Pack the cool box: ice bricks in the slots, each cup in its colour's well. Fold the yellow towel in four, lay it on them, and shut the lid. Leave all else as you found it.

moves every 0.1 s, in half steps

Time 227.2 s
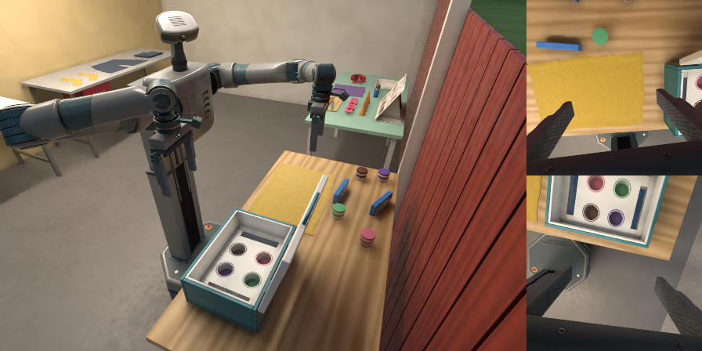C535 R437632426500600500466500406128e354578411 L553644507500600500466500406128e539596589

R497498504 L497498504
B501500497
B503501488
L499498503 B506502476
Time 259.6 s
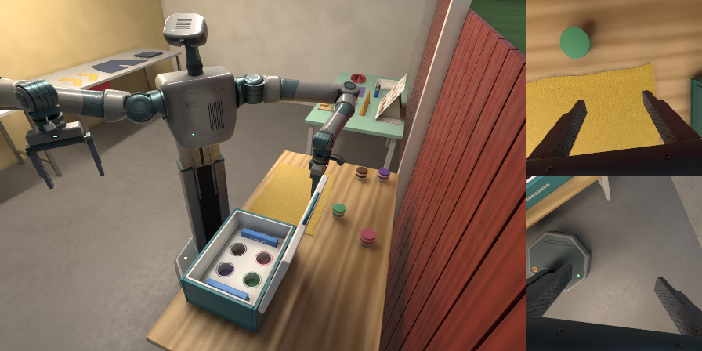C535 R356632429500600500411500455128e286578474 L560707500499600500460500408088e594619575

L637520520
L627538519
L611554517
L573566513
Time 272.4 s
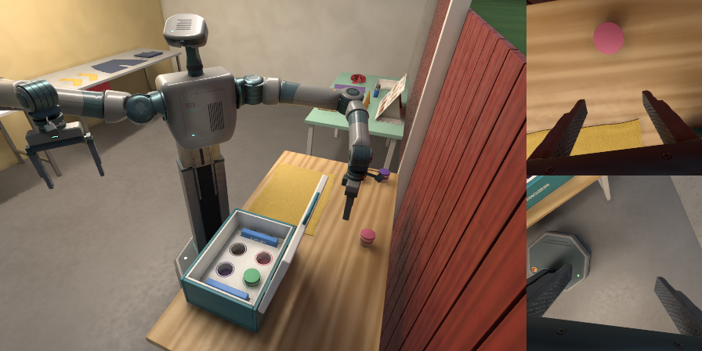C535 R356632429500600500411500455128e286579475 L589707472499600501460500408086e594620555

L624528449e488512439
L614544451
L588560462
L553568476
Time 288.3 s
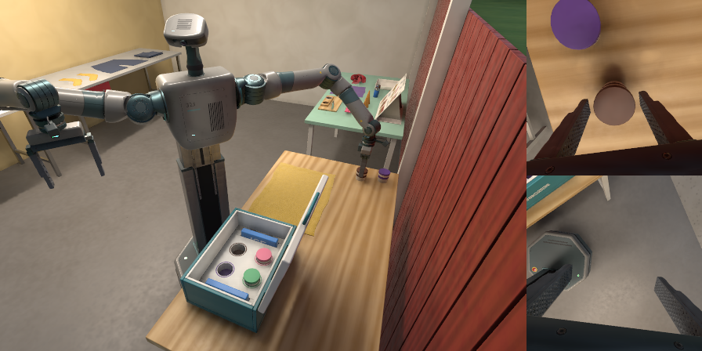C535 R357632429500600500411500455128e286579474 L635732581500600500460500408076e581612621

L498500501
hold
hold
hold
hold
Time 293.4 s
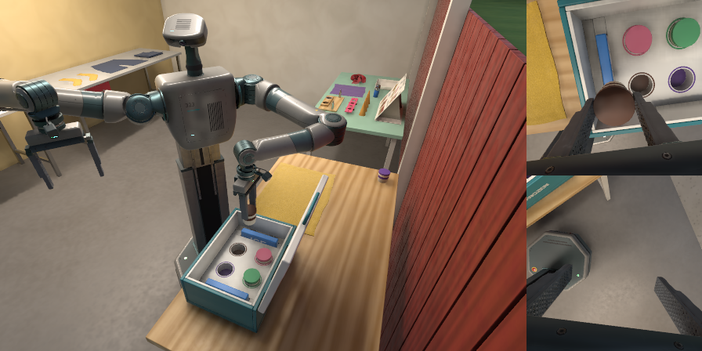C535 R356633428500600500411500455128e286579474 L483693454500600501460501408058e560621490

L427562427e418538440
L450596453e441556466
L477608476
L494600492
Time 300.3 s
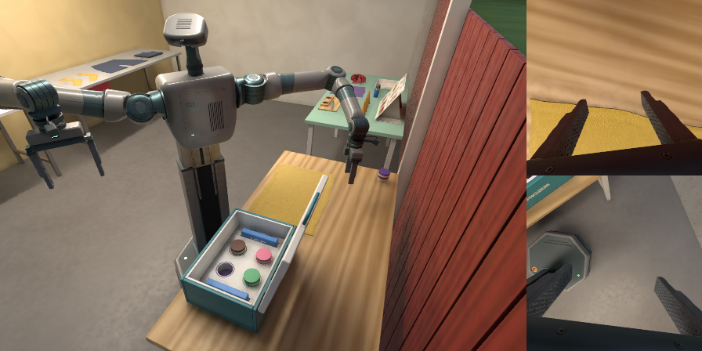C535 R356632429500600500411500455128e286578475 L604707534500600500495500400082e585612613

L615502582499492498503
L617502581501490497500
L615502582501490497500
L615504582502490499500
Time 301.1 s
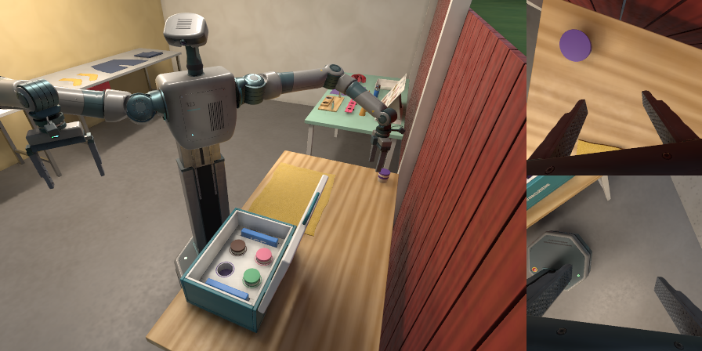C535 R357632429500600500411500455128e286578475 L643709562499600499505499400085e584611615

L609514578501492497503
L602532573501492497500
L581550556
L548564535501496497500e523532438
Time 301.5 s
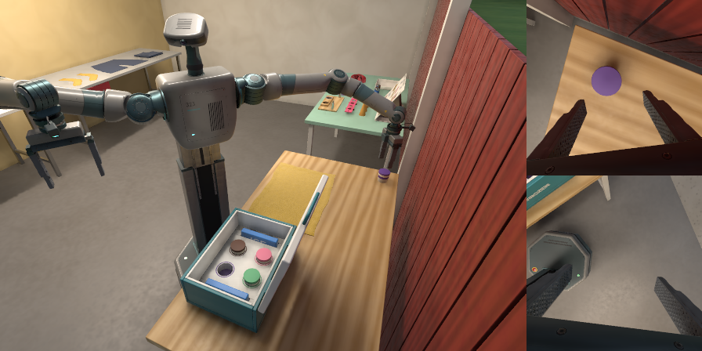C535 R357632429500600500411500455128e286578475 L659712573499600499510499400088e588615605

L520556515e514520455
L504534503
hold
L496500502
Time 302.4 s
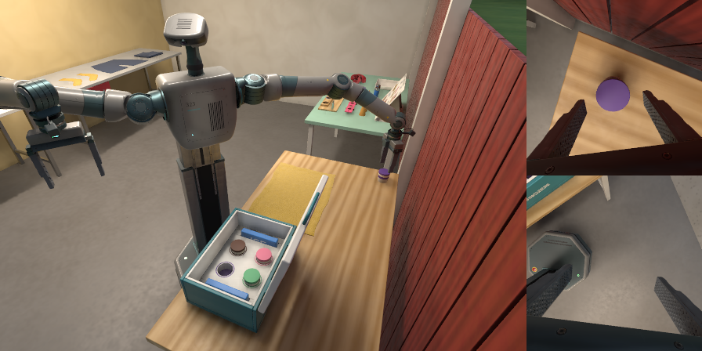C535 R357632429500600500411500455128e286578475 L663721576500600499511499401088e590618600

L495496498
L495496498
hold
hold
L499512503
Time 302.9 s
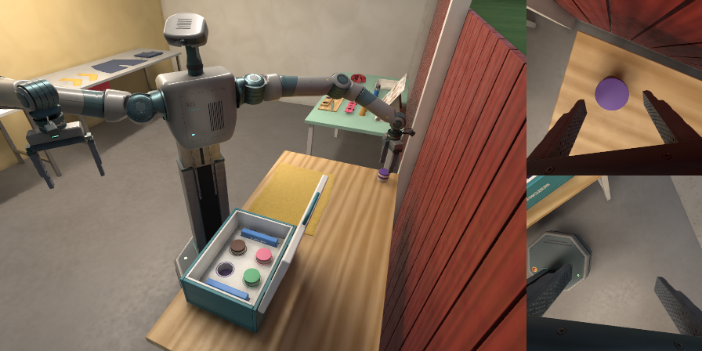C535 R357632429500600500411500455128e286578475 L663721575500600499511499401088e590618600

L499528503500500500496
L502544504
L502548504502500499491
L502546504
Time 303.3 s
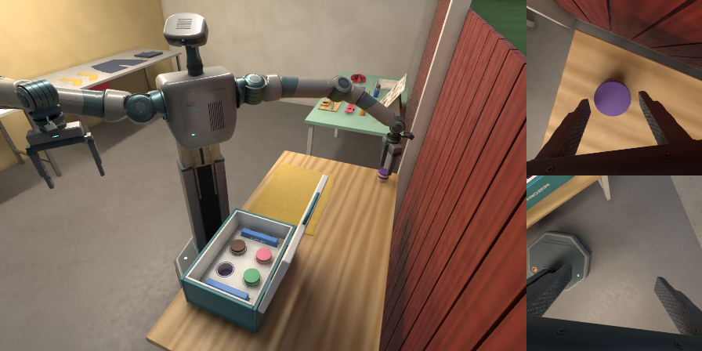C535 R357632429500600500411500455128e286578475 L663727576500600500511500401076e590621597

L500538504
L500524504
L499510503500500500500
hold
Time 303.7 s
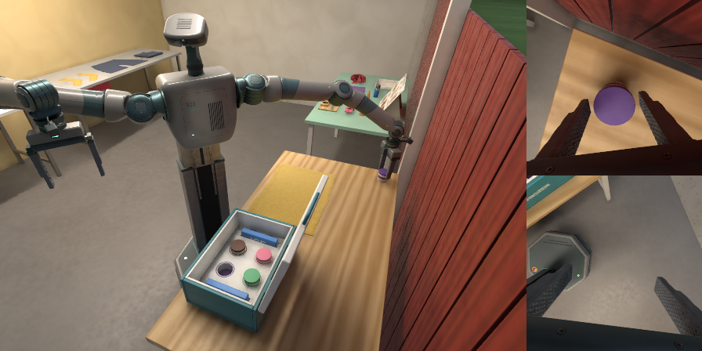C535 R357632429500600500411500455128e286578475 L664733576500600500511500401076e591624593

L498496501500500500495
L498496501
L498498501500500500460
L498498501500500500460
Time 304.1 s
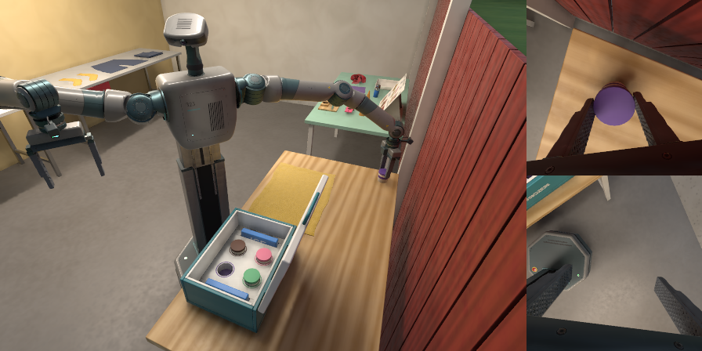C535 R357632429500600500411500455128e286578475 L664733576500600500511500401058e591624593

L498498501500500500490
L498498501500500500490
L498494501500500500490
L498470501
L498440501
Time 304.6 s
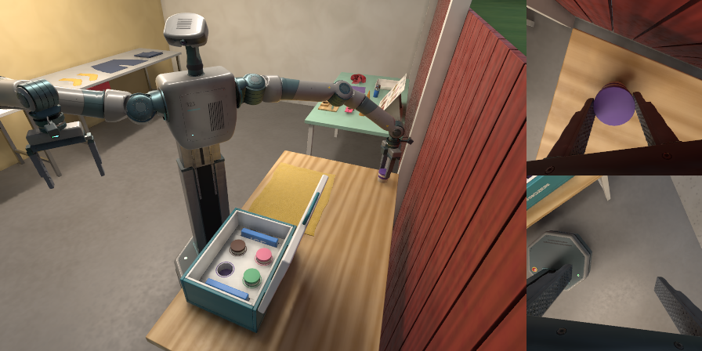C535 R357632429500600500411500455128e286578475 L664732576500600501511501401058e591624593

L495402498
L491384495
L492408497
L493448499
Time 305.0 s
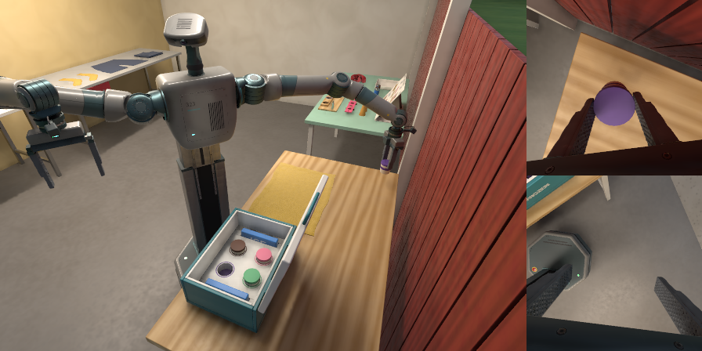C535 R356632429500600500411500455128e286578475 L663715576500600500511500401058e589616603

hold
L498496501
hold
hold
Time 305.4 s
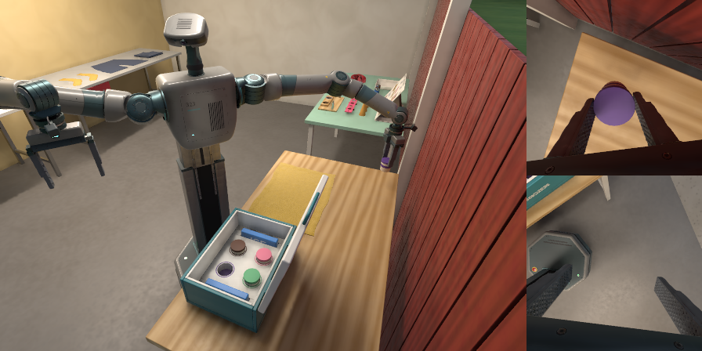C535 R357632429500600500411500455128e286578474 L663714575500600501511501401058e589615603

hold
hold
L496496502
hold
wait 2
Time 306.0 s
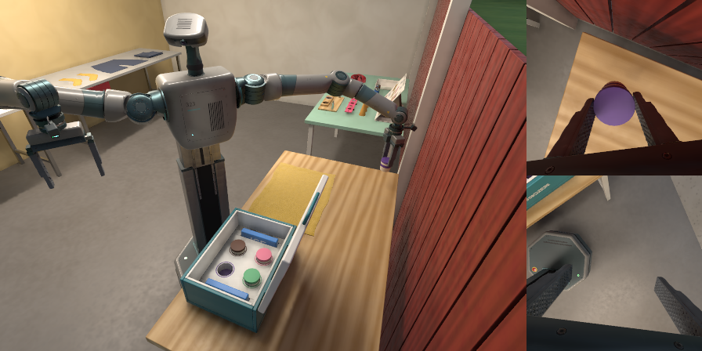C535 R357632429500600500411500455128e286578475 L663714576500600501511501401058e589615604

L473466482
L446438462
L417430438
L400444426
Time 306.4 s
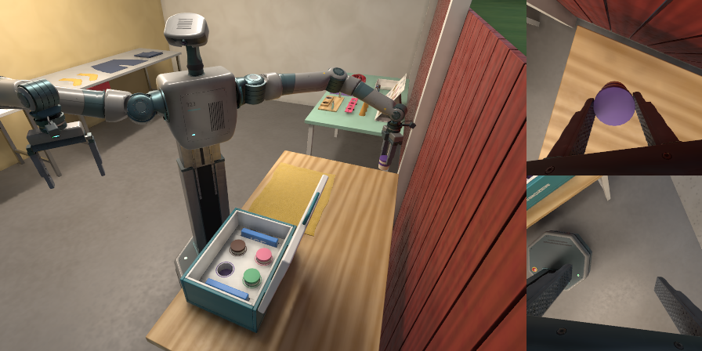C535 R357632429500600500411500455128e286578475 L656707571501600501511501401058e586612611

L390462420
L388472416
L388478416
L387478415
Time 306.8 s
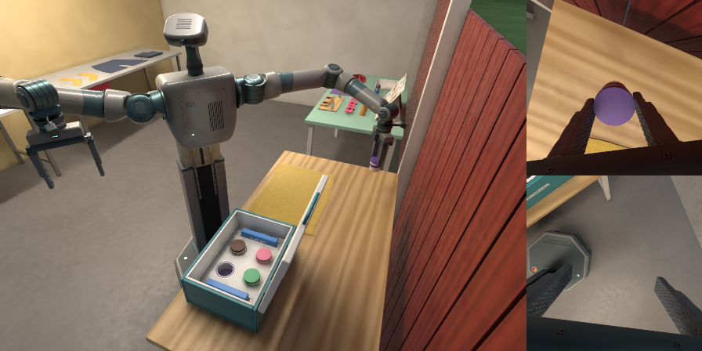C535 R356632429500600500411500455128e286578474 L639701556501600501511501401058e583610617

L386478415
L386478415
L386478417
L386478417
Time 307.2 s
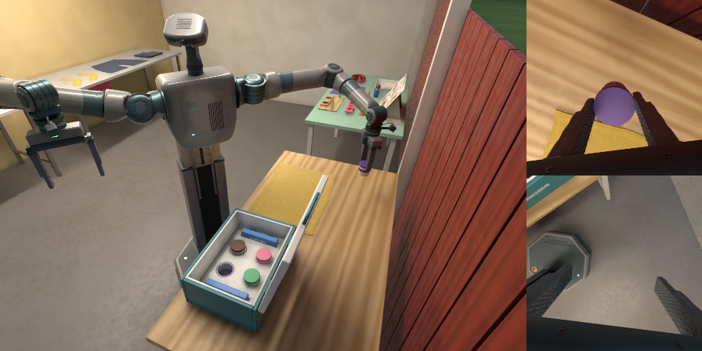C535 R356632429500600500411500455128e286578474 L620698542501600501511501401058e584610616

L387478415
L387480415
L388482416
L386482417
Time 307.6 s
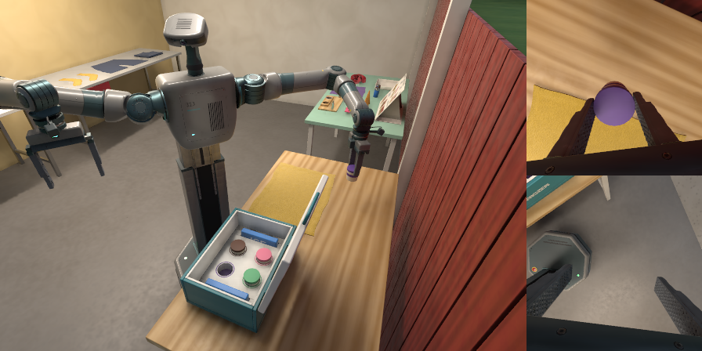C535 R356632429500600500411500455128e286578474 L602695528501600501511501401058e587611609

Re500500500 L386482417e526504430
L386484417
L388484416
L387484415
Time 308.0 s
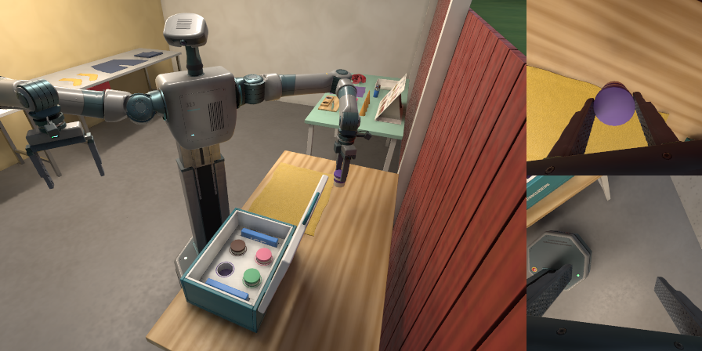C535 R356632429500600500411500455128e286578475 L583692513501600501511501401058e591612596

L388488416
L388488416e518502382
L388490416498500501500e513502376
L388490416e507500368
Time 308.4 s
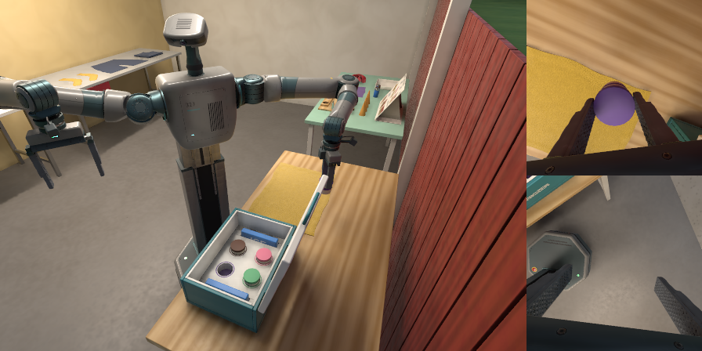C535 R356632429500600500411500455128e286578475 L567691501501600501511501401058e594613577

L388492416e499502360
L388494416
L388496416
L388496416
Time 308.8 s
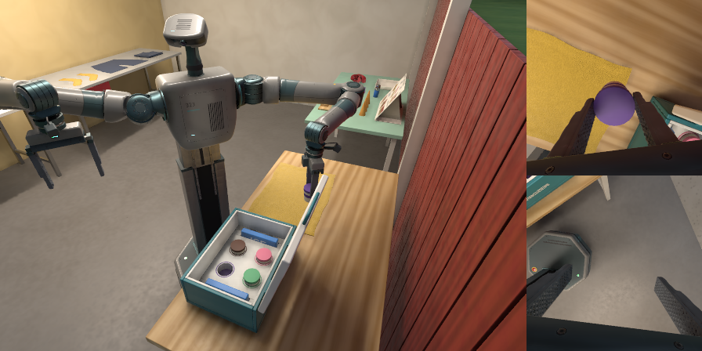C535 R356632429500600500411500455128e286578475 L546690484501600501511501401058e594613553

L388498416
L389498418e458504358
L389500418
L389500418
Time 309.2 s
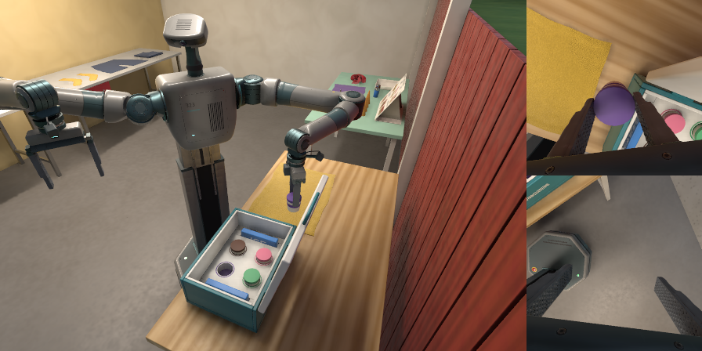C535 R356632428500600500411500455128e286578475 L530690471501600501511501401058e587615529

L388502416
L389502418
L389504418
L389504418e414508386
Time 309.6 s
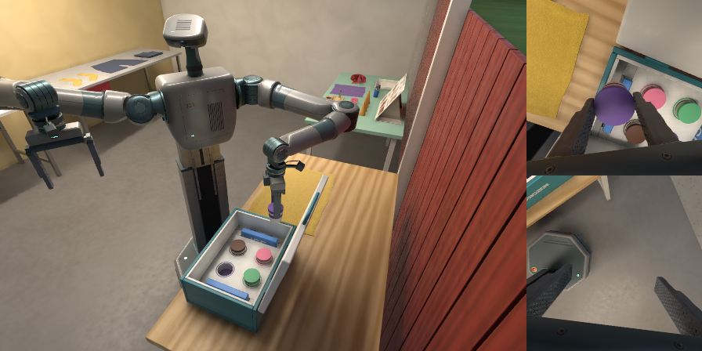C535 R356633428500600500411500455128e286578475 L509690455501600501511501401058e575617507

L389504418e407508392
L391504417e405506400
L391506417e398510405
L391504417e395506411
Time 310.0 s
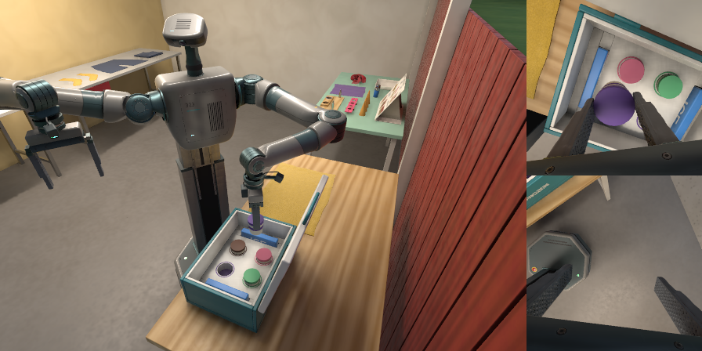C535 R356633428500600500411500455128e286578475 L490692440501600501511501401058e559618489

L391506417
L392510419
L398530423
L408552429
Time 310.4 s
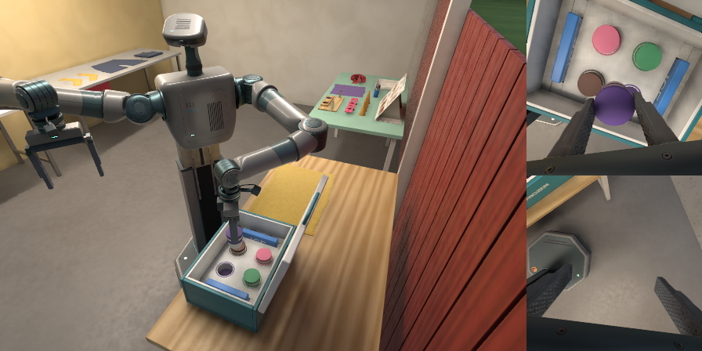C535 R356633428500600500411500455128e286578475 L472694426500600501511501401058e540619475

L434584450
L462606472
L488604488
L502586499
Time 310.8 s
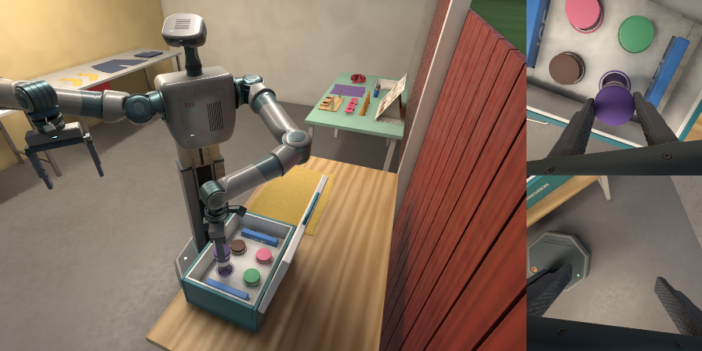C535 R356633428500600500411500455128e286577475 L462710419501600501511501401058e529629471

L504552503
hold
hold
hold
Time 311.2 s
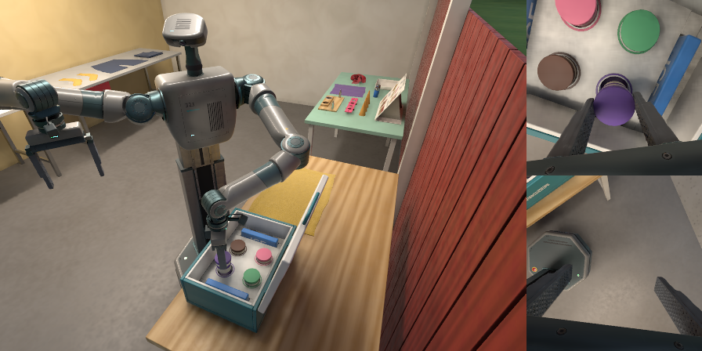C535 R356632429500600500411500455128e286578475 L463716419500600500511500401058e528633471

hold
hold
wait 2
L505498502
L506498504
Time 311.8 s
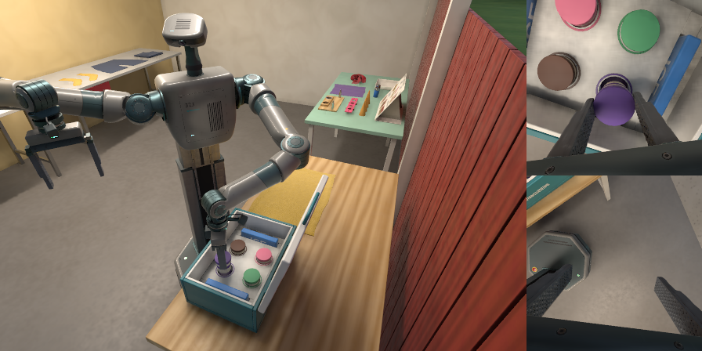C535 R356633428500600500411500455128e286578475 L463716419500600500511500401058e528633472

hold
L504498503
hold
hold
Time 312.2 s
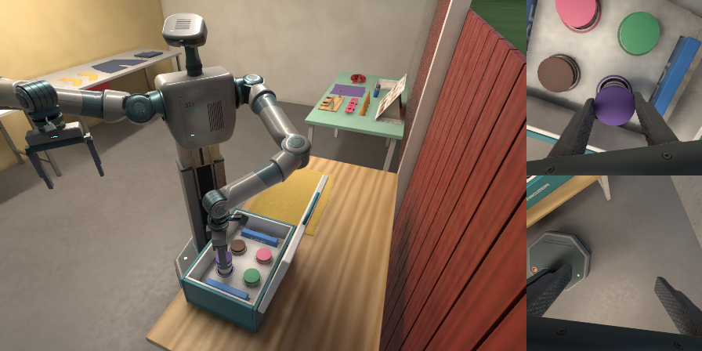C535 R356632428500600500411500455128e286578475 L463717419500600500511500401058e529633472

hold
L500510504
L498524505
L498538505
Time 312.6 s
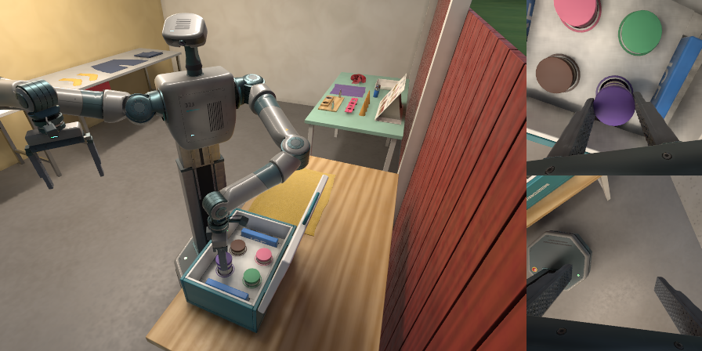C535 R356632428500600500411500455128e286578475 L463719419500600500511500401058e528634472

L499542503
L501544502
L501540502
L502528504
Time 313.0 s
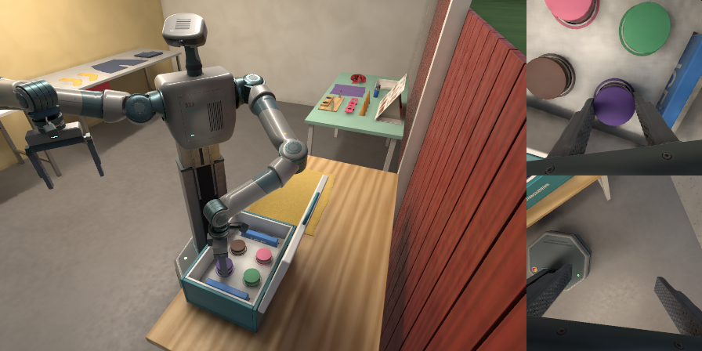C535 R356633428500600500411500455128e286578475 L463727419500600501511501401058e527639472

L501512502
L501502502498500501500
hold
hold
L501500502500500500515
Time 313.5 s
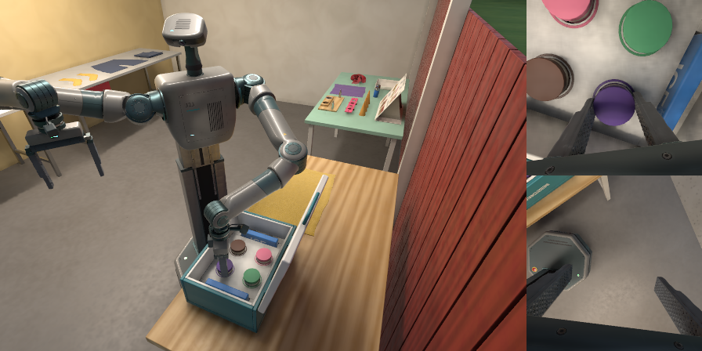C535 R356632429500600500411500455128e286578475 L463728419500600500511500401058e526640473

hold
hold
hold
hold
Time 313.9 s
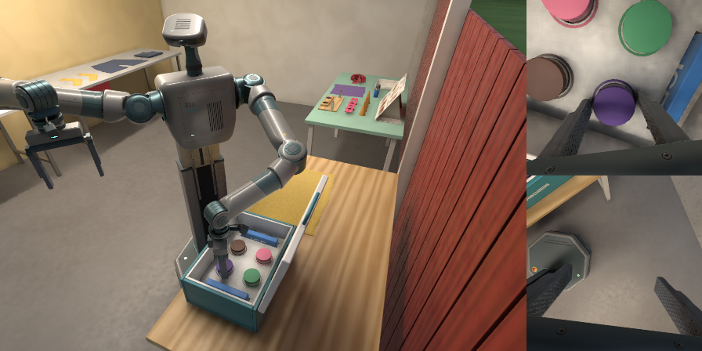C535 R356633428500600500411500455128e286578475 L463728419500600501511501401073e526640473

hold
L500492504
L500468504
L500438504
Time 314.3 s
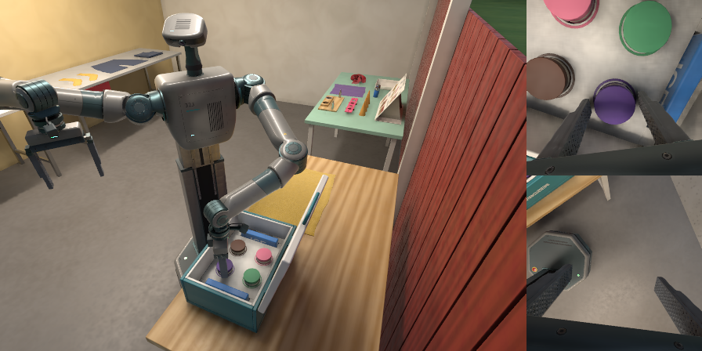C535 R356633428500600500411500455128e286578475 L463726419500600500511500401073e527639473

L501402502
L504380505
L520380519500506500500
L542398537500514500497
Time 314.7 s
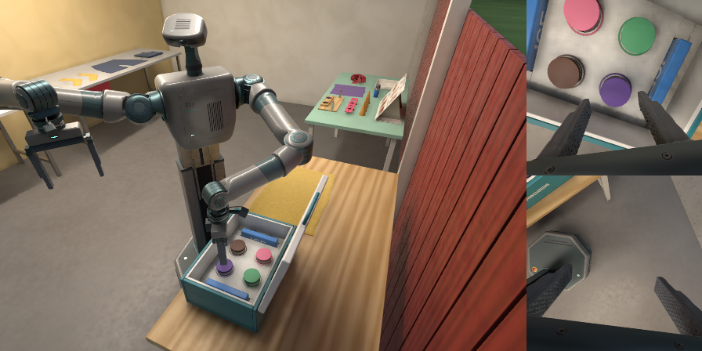C535 R356633428500600500411500455128e286578475 L464707421500600500509500400073e531629472

L574434560500524500500
L595466576500532500497
L608488585502536499500
L611498591502538499495
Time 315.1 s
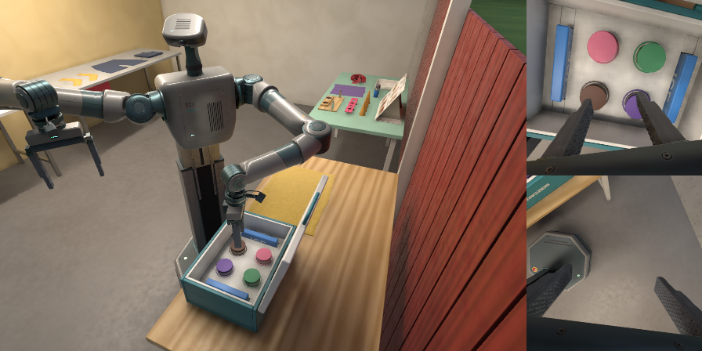C535 R356632429500600500411500455128e286578475 L480701432500600499491499400062e547623480

L611500591503538501500
L611502591503538501496
L611500591502538499500
L612500593502538499496
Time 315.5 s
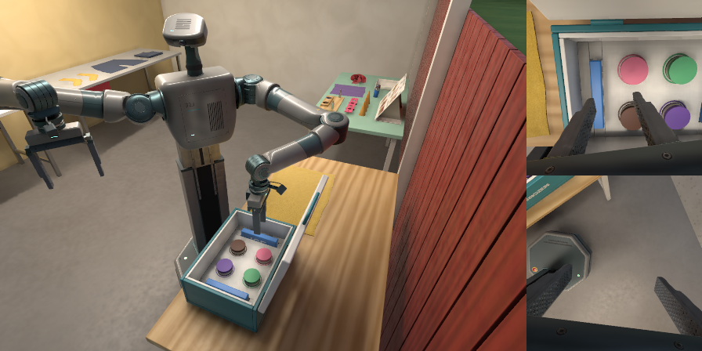C535 R356632428500600500411500455128e286578475 L498701447500600499469499405054e565622495

L613500590502538499500
L613500590502538499496e583482611
L613500587502538499500e576482616
L614498585502538499496e569480620
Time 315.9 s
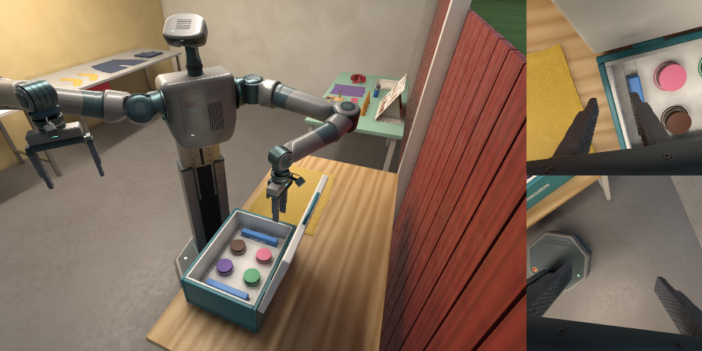C535 R356632429500600500411500455128e286578475 L517701462500600499449499414046e580619514

L617500581502538499500e563482625
L619498576502538499497
L624498569502538499500
L629496560502540499497
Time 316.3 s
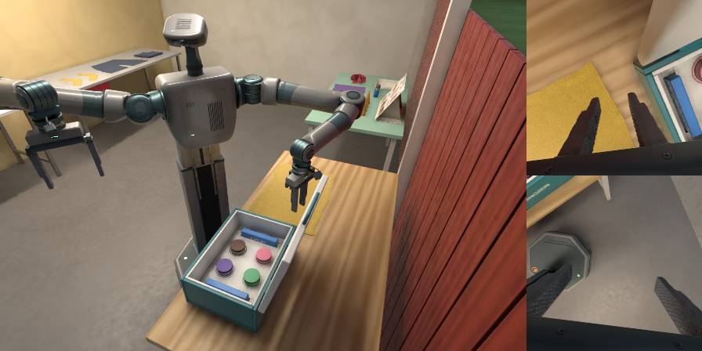C535 R356632429500600500411500455128e286578475 L537701474500600500431500428040e590616536

L633496545500540500500
L631496528500538500500
L615496513499532498500
L590496507499524498500
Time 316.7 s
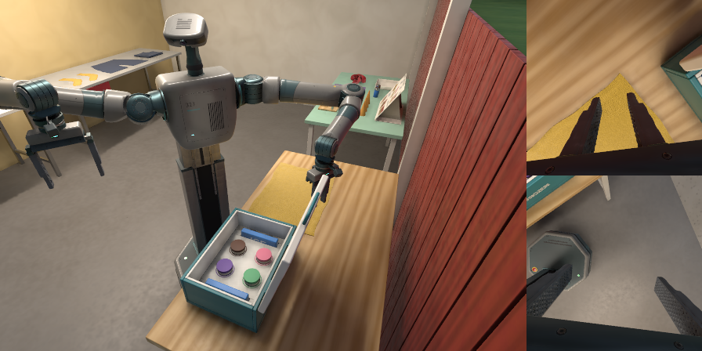C535 R356632429500600500411500455128e286578475 L558700479499600499417499444040e594615553

L555496504501514497500e503492521
Le501490502
hold
hold
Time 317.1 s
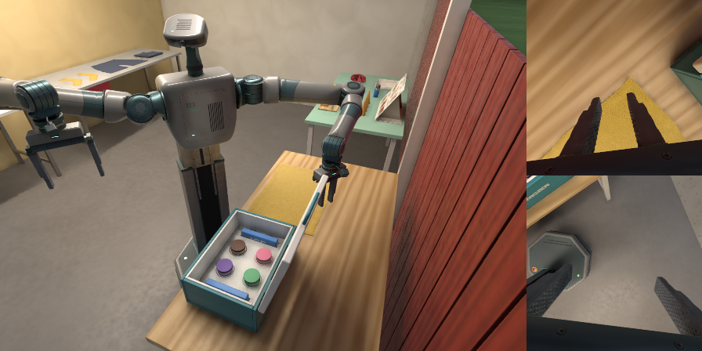C535 R356633429500600500411500455128e286578475 L563700479500600500415500447040e594613556

hold
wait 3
L498500501
hold
hold
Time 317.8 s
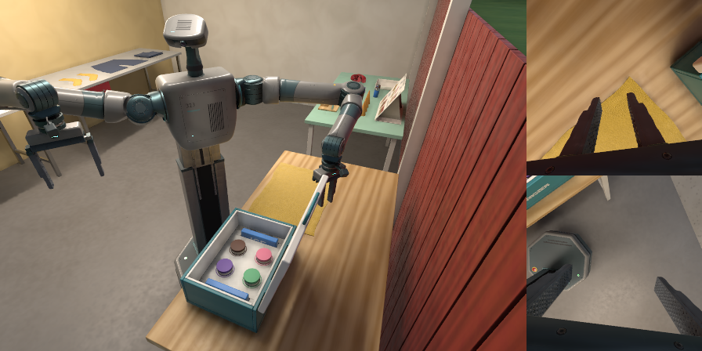C535 R356632429500600500411500455128e286578475 L563700479500600500415500447040e594613556

hold
B500500501
B498500507
B495499519
B492497533
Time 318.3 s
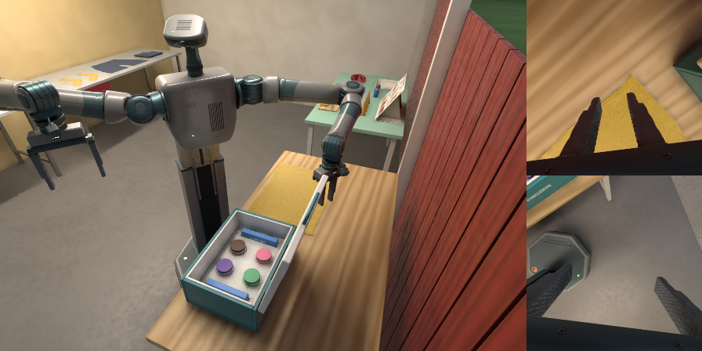C535 R359633427500600500412500453128e287578472 L564700482500600500416500445040e594613560

B489496545
B486496556
B484495566
B482494574
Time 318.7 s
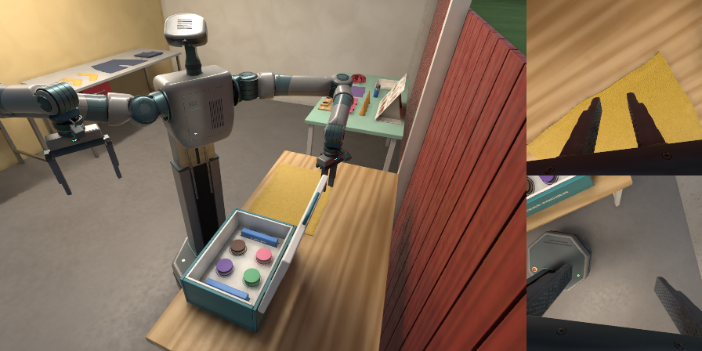C535 R375632423500600500420500440128e298578456 L570700509500600500426500433040e587613590

B481493578
B481494579
B482494578
B482494575
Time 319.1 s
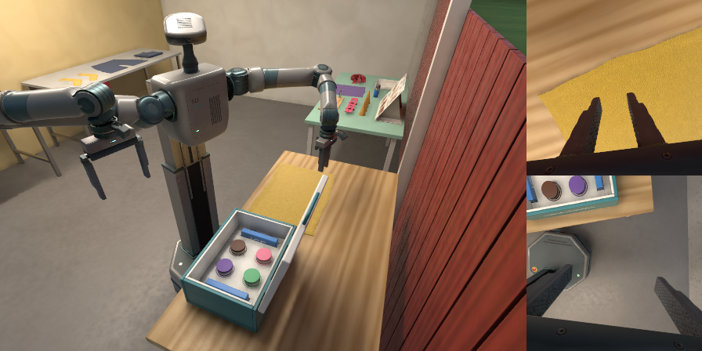C535 R400632420500600500436500423128e318578435 L571700547500600500442500418040e569613630

B483494569
B486495560
B489496549
B491497537
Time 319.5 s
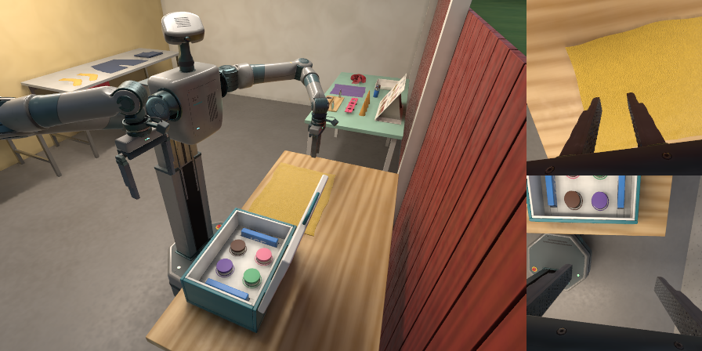C535 R420632422500600500450500413128e336578422 L565700577500600500458500409040e549613659

B494499523
B498500510
hold
hold
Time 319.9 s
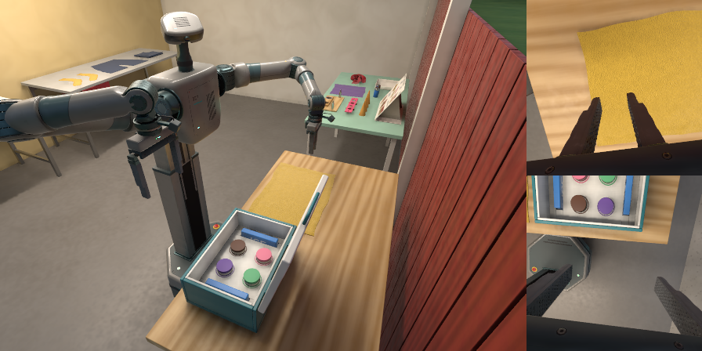C535 R425632423500600500454500411128e341578420 L564700584500600500462500408040e544613665

hold
hold
hold
hold
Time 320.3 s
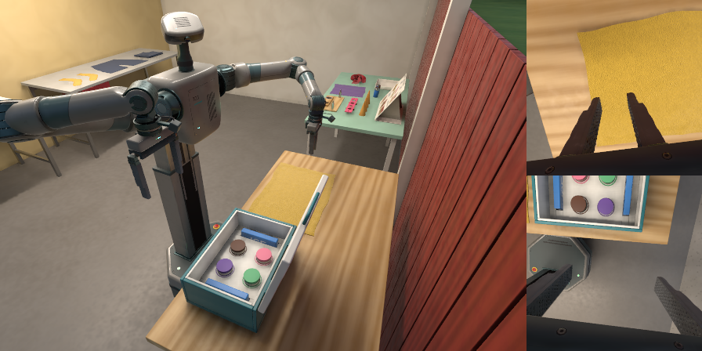C535 R425632423500600500454500411128e341578420 L564700584500600500462500408040e544613665

hold
hold
hold
hold
R499502503
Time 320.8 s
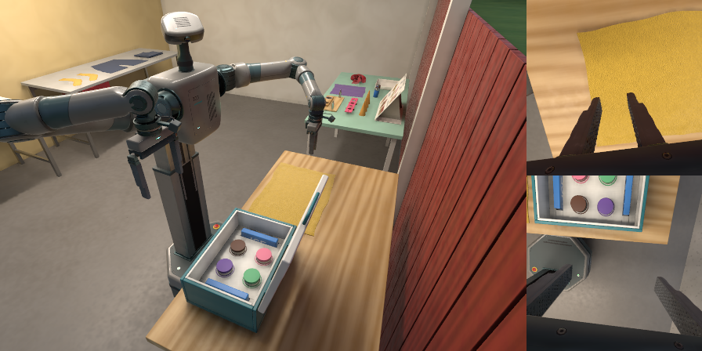C535 R425632423500600500454500411128e341578420 L564700584500600500462500408040e544613665

R501506502502502499500
R505512502504504498500e506520488
R509518500507506497500e508530485
R512524501507506497500e509536482
